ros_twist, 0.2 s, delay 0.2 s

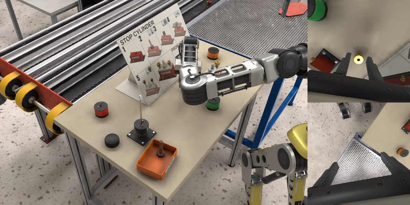R 402 -32 1092, 0 0 -100, 0 100 0, 110. L 318 453 832, 0 0 -100, 30 95 0, 41. Base. Camera -681 773 1699, 72 -12 -68, -17 -99 0

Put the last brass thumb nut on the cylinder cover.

right_twist: {linear: {x: 0.000, y: 0.000, z: 0.000}, angular: {x: 0.00, y: 0.00, z: 0.00}}
right_gripper: {position: 0.110}
left_twist: {linear: {x: 0.000, y: 0.000, z: 0.000}, angular: {x: 0.00, y: 0.00, z: 0.00}}
left_gripper: {position: 0.001}
cmd_vel: {linear: {x: 0.000, y: 0.000}, angular: {z: 0.00}}
